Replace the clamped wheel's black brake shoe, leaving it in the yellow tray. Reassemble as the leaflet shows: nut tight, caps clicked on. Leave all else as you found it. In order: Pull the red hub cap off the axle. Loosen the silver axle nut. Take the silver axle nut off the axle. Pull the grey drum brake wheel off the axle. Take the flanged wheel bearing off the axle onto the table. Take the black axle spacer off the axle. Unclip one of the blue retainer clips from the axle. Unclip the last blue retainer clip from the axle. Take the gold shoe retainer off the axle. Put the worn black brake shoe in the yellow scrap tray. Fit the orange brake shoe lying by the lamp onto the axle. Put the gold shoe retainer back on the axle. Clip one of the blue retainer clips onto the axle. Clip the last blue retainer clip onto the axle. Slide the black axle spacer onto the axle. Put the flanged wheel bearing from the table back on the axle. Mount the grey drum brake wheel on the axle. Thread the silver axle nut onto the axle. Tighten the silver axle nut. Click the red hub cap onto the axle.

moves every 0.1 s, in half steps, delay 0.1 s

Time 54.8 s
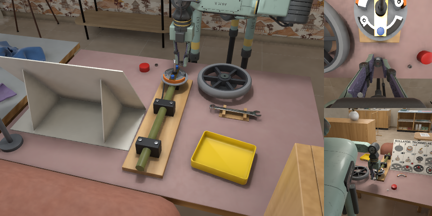C541 R512648490500600500403500524020e600590472

R501540502
R500518500
R500508500500500500518
hold
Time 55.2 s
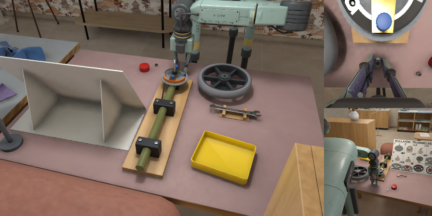C541 R512656491500600500403500524020e600593471

hold
hold
hold
hold
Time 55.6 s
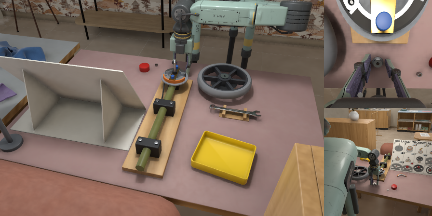C541 R512656491500600500403500524038e600593471

hold
hold
R499472498
R500442496
R497416485
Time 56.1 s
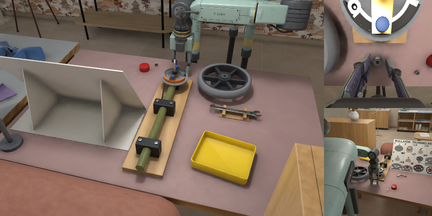C541 R512650490500600500403500524038e600590472

R492404472500500500494
R486402457
R483406444
R479414430
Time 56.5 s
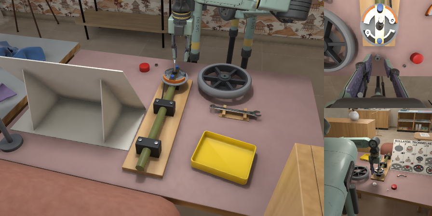C541 R510632484500600500403500524032e599585474

R477430424
R478452426
R481478434
R487516458
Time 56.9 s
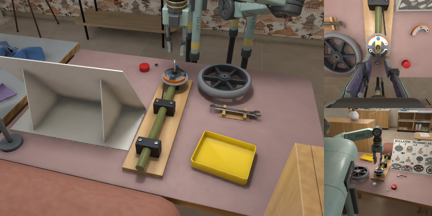C541 R505619468500600501403500524032e593581474

R495548482
R500570496
R499580498
R500562500
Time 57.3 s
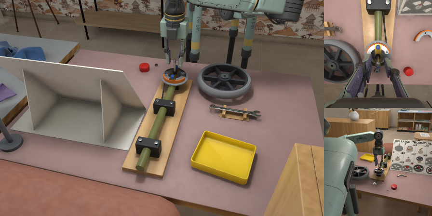C541 R504630464500600500403500524032e592585472

R501540502500500500468
R500520500
hold
R500502500
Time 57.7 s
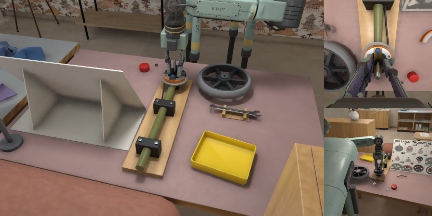C541 R504638464500600500403500524019e593590470

hold
R500500500
hold
hold
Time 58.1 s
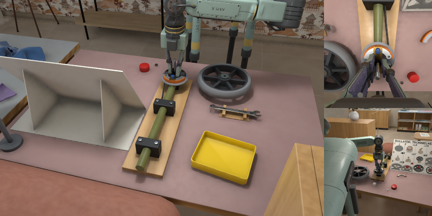C541 R504638465500600500403500524016e593590470

hold
R500480500
R500456500
R500428500
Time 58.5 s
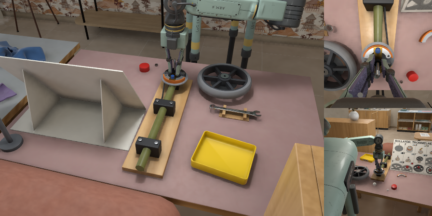C541 R504633464500600500403500524016e593588471

R500412500
R499412503
R497430509e488460515
R491466530
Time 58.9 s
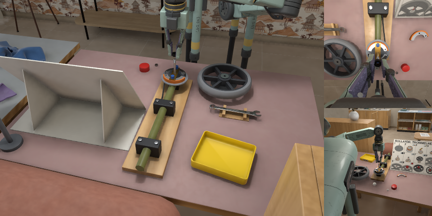C541 R504617465500600500403500524016e591581473

R484502556
R477538572
R476562577
R478578573
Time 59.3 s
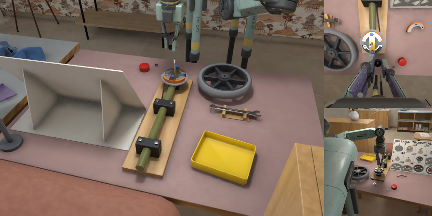C541 R500620477500600499403501524016e588578474

R480588565
R484594553
R488598541
R492596529
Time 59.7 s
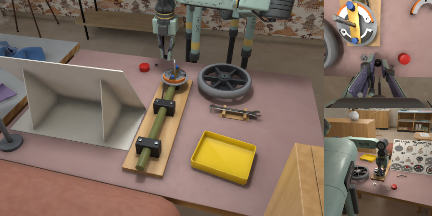C541 R496642491501600500403501524016e583584470

R495588518
R498564508
R499540503
R500520500
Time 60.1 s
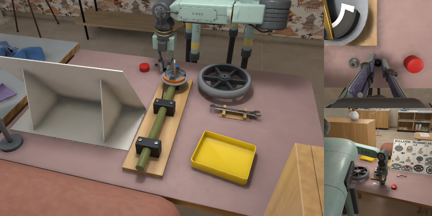C541 R495656493500600500403500524016e582590468

R500508500500500500516
R500502500
hold
hold
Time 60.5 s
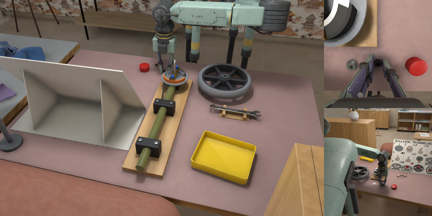C541 R495657493500600500403500524023e582591468

hold
hold
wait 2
R500476500
R501450497
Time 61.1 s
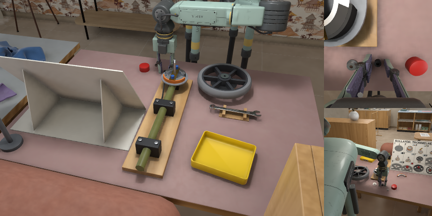C541 R495656493500600500403500524032e582590468

R505426490
R510412479500500500494
R518414462
R527426447
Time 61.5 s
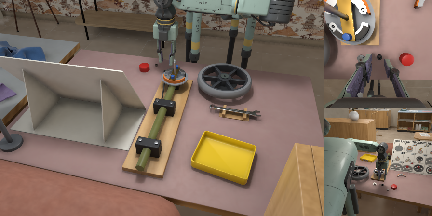C541 R497640490500600500403500524031e584585470

R535448429
R538470423
R530502440
R520524461e523510502
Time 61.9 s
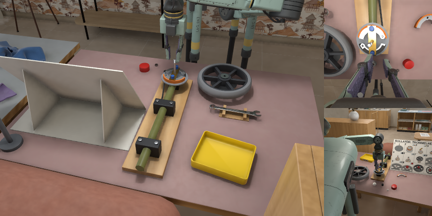C541 R504631476500600500403500524026e592584472

R511532481
R502528496498500501474
R500518500
R499508498
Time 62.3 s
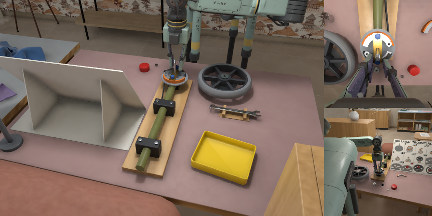C541 R506637472499600500403499524018e596587472

hold
hold
R500484500
R498468501
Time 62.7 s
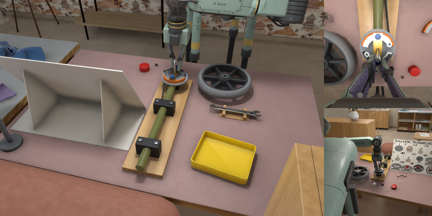C541 R506636472499600500403499524011e596586472

R489458505
R474466512
R449488521
R430510528
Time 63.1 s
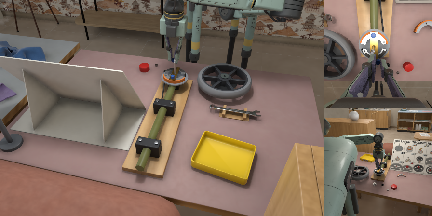C541 R500630475500600500403500524011e590583472

R422534534
R426554533500500500500
R441570526
R451580520
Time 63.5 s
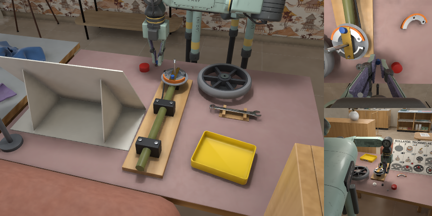C541 R486638481501600500403501524011e577584470

R468580513
R484568508
R493550504
R498532501
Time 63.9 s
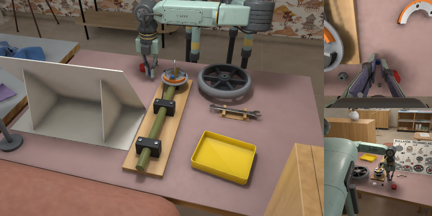C541 R480654483500600500403500524011e569590467

R500518500
R502508499500500500515
hold
hold
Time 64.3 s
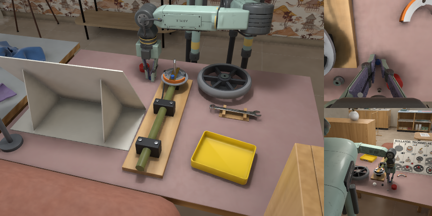C541 R480657483500600500403500524015e569593466

hold
hold
hold
R500474500
R500448500
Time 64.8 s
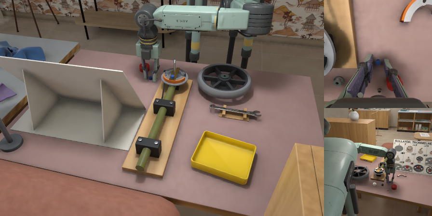C541 R480657483500600500403500524027e569592467

R504422495
R508408490
R514402481
R521404474
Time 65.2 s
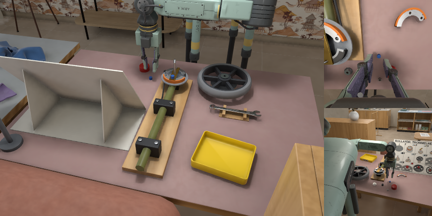C541 R481642482500600500403500524027e571586468

R532412461
R541424450
R551442439
R557460430
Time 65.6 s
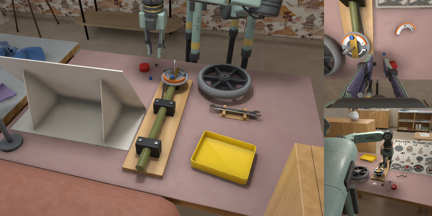C541 R489621473500600500403500524027e579579472

R559490429
R554516432
R536538453
R516554477
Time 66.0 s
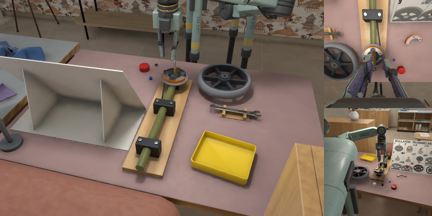C541 R501621458500600500403500524027e588583471

R506566494
R502568499e513524494
R500554500
R500536500500500500474
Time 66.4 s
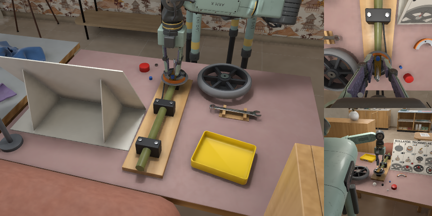C541 R502634457500600500403500524027e590588470

R500518500
R500506500
hold
hold
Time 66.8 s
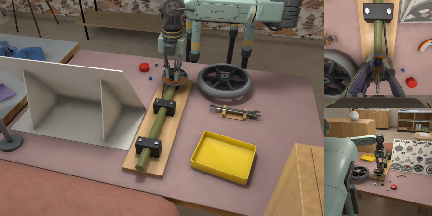C541 R502637457500600500403500524015e590589470

hold
hold
hold
R500480500
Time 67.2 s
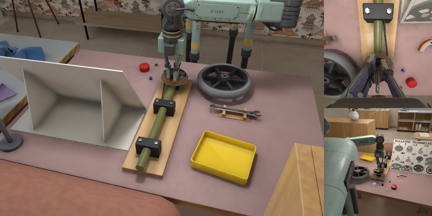C541 R502637457500600500403500524011e590589470

R500458500
R501430502
R501414502
R500420507
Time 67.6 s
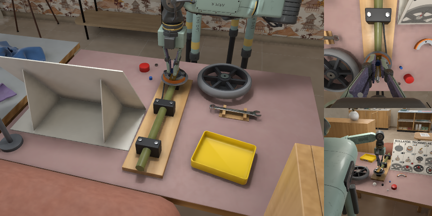C541 R502629457500600500403500524011e590585471

R498442518
R496474545
R496500572
R496522590
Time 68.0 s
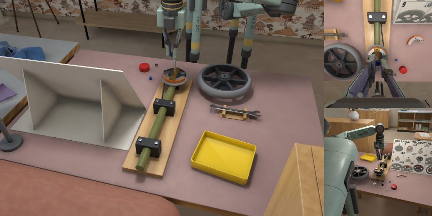C541 R502617461500600500403500524011e588579473

R496538593
R495552591
R495558591
R496564586e489524486
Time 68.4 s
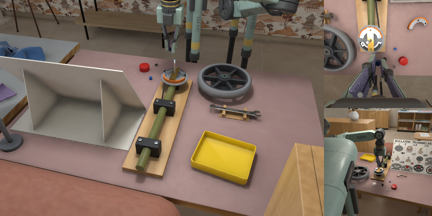C541 R501624481500600499403500524011e589579473

R497572580e479542478
R497580569e477542479
R496584560e479532485
R498580544e482528488
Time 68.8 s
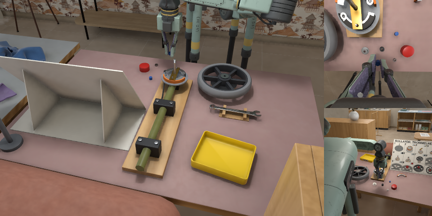C541 R500641499500600500403500524011e584587469

R500576529
R500556512
R500536504
R498520501
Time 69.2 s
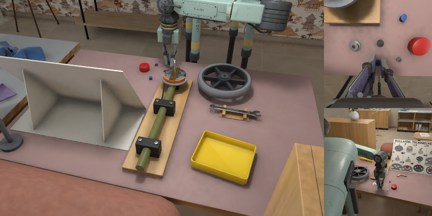C541 R500655505500600500403500524011e582591467

R500508500500500500515
hold
hold
hold
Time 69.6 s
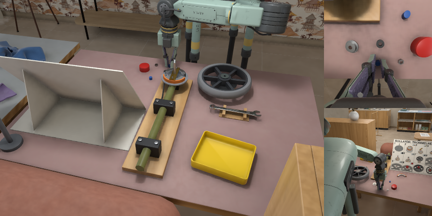C541 R500657505500600500403500524018e582592467

hold
hold
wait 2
R500474500
R501444497
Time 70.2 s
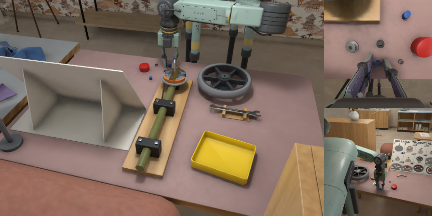C541 R500657505500600500403500524026e582592467

R501418487
R503408475500500500510
R504406455
R506412436
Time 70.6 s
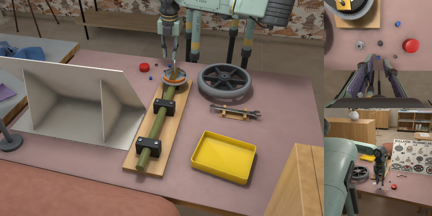C541 R500642502500600500403500524026e584586469

R509426422
R510434412
R510446405
R510460401
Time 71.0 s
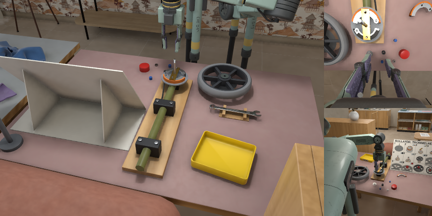C541 R502623484500600501403499524036e589583472

R510480405
R511502417
R505530449
R502554477
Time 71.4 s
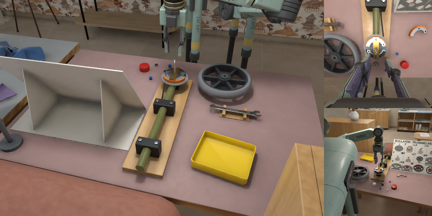C541 R504621466500600501403500524036e591586471

R501572494
R502578499
R500562500
R500538500
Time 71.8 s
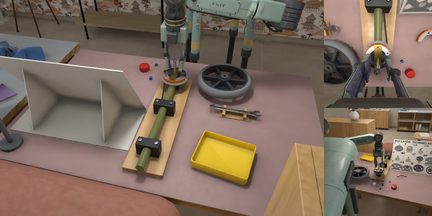C541 R504636465500600500403500524036e593593469

R500518500
R500508500
hold
R500504500500500500464
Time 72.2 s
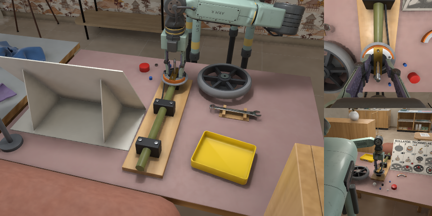C541 R504639465500600500403500524036e593594469

hold
hold
hold
hold
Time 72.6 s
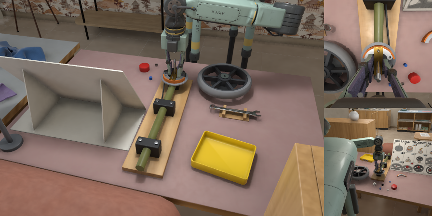C541 R504639465500600500403500524022e593594469

hold
hold
hold
hold
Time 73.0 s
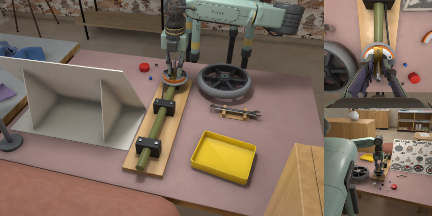C541 R504639465500600500403500524022e593594469

hold
R498484501
R498460501
R500428500
